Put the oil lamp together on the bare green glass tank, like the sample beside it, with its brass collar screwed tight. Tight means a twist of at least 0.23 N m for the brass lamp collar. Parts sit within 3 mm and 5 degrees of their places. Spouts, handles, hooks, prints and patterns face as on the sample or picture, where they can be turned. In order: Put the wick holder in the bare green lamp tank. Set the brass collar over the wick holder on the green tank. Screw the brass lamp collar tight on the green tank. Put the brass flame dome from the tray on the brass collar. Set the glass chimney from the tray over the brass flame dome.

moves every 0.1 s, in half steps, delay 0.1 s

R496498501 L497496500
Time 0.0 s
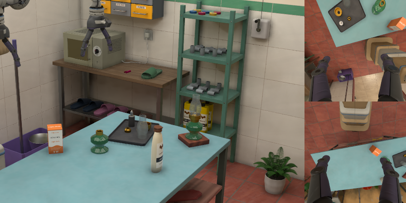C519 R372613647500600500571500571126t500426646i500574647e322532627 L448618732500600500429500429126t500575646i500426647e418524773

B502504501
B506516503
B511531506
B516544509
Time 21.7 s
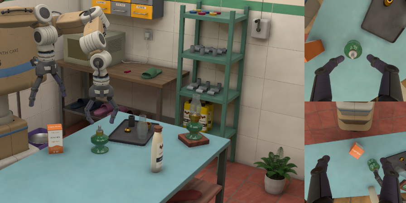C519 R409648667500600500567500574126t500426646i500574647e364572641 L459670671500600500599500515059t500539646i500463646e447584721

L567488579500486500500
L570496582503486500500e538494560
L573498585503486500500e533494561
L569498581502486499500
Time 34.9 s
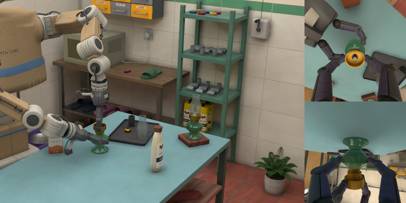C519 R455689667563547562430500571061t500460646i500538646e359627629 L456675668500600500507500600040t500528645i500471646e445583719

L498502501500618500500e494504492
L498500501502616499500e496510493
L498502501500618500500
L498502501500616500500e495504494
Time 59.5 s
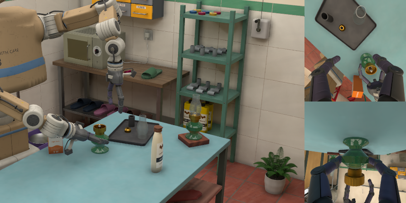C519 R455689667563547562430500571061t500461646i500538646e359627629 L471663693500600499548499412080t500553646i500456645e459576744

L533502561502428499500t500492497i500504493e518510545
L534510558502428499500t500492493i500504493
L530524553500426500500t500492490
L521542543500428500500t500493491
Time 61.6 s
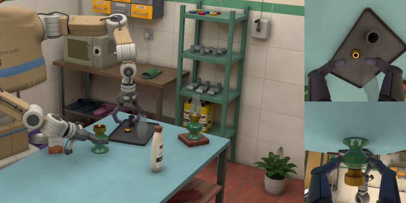C519 R455689667563547562430500571061t500461646i500538646e359627629 L482692712499600500593500537040t500529630i500472631e467598758

L497524500
L497510500
hold
L497498503
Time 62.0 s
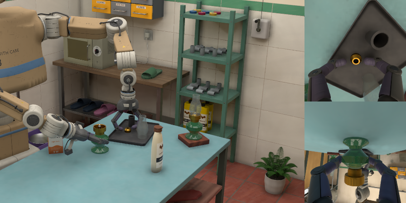C519 R455689667563547562430500571061t500461646i500538646e359627629 L482699712499600500593500537039t500528630i500472631e467601756

L497498503
hold
hold
L497496500
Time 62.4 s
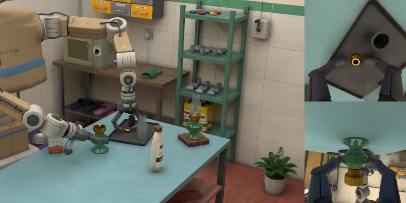C519 R455689667563547562430500571061t500461646i500538646e359627629 L482699712500600500593500537039t500528630i500473631e467601757

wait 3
Lt500496500i500505500
L497496500500502500500
Lt500496500i500505500
Lt500497500i500505500
Li500505500
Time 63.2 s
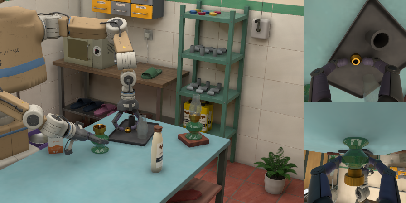C519 R455689667563547562430500571061t500461646i500538646e359627629 L482699712499600500593501536030t500524630i500477631e467601756

Lt500498500i500505500
Lt500497500i500505500
Lt500496500i500505500
Lt500500499i500502499
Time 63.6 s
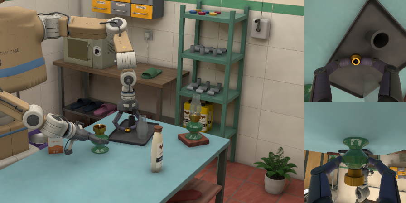C519 R455689667563547562430500571061t500461646i500538646e359627629 L482699712499600500593501536022t500521630i500482631e467601756

Lt500498498i500505497
hold
Lt500496499i500506498
L496494501i500507497
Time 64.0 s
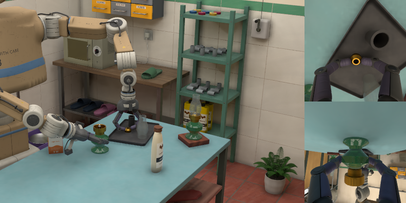C519 R455689667563547562430500571061t500461646i500538646e359627629 L482699712499600500593501536022t500522630i500483630e467601756

L496480501t500495498
L497462500500506500500t500494497i500509496
L497438500500522500500
L495418494500538500500t500493496i500510495
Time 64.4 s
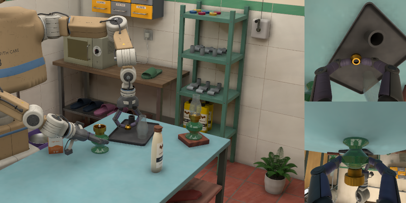C519 R455689667563547562430500571061t500461646i500538646e359627629 L482695712500600500594501533022t500521630i500483631e467599757

L481412474500550500500
L466422450502556499500t500492497i500511495
L452444428502558499500
L446464418500558500500
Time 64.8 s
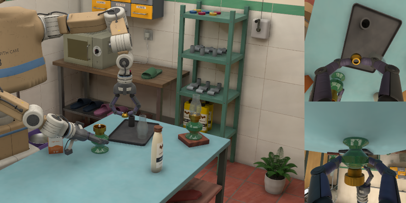C519 R455689667563547562430500571061t500461646i500538646e359627629 L478679705500600500600500498021t500521630i500483631e466589755

L442474410500558500500
L443476412500558500500
L442478410500558500500e448482408
L445480413500556500500
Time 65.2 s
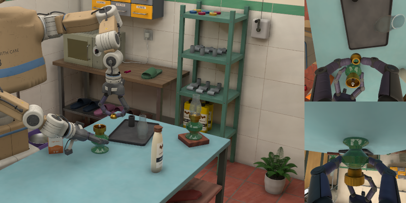C519 R455689667563547562430500571061t500461646i500538646e359627629 L467674687500600500590500457021t500521631i500483631e459585739

L449480422500550500500
L454482434498542501500
L468486453497530500500
L479492473499518498500
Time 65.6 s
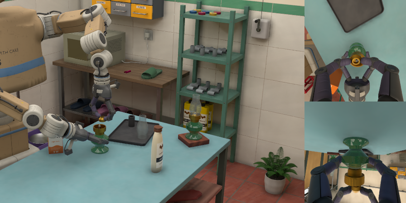C519 R455689667563547562430500571061t500461646i500538646e359627629 L457670671499600500571501430021t500521631i500483631e448582723

L490494488500510500500
L493496495
hold
hold
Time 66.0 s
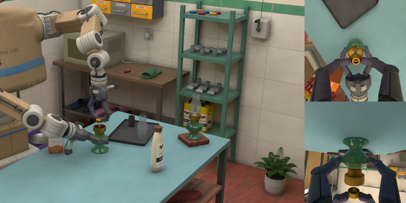C519 R455689667563547562430500571061t500461646i500538646e359627629 L456670668500600500566501425021t500521631i500483631e445582719

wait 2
L497506503
L498516504
L498522504
L498522504
